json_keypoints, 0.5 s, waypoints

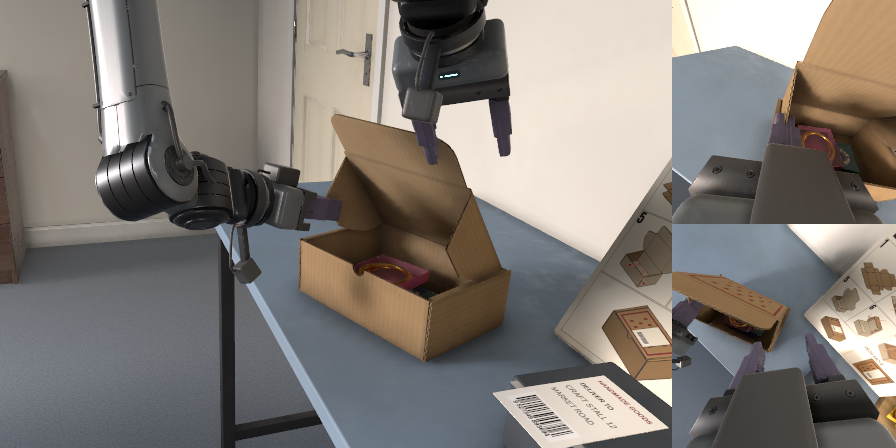R 181 -134 256, 58 16 -80, 55 -81 23, 59. L 204 99 118, 96 4 -27, 5 -100 3, 2. Base. Camera -322 -516 382, 62 71 -33, 76 -65 5
{"right": {"points": [111.6, -153.4, 352.0, 159.4, -101.6, 247.0, 202.8, -165.7, 265.3]}, "left": {"points": [88.6, 93.7, 150.0, 204.7, 87.9, 118.2, 203.6, 109.7, 117.5]}, "base": [0.0, 0.0, 0.000]}

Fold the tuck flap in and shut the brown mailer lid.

{"right": {"points": [163.5, -127.2, 380.5, 182.7, -85.4, 262.8, 245.2, -129.6, 284.1]}, "left": {"points": [89.4, 93.5, 149.3, 205.2, 88.4, 116.7, 204.1, 108.4, 116.1]}, "base": [-0.1, 0.0, 0.000]}
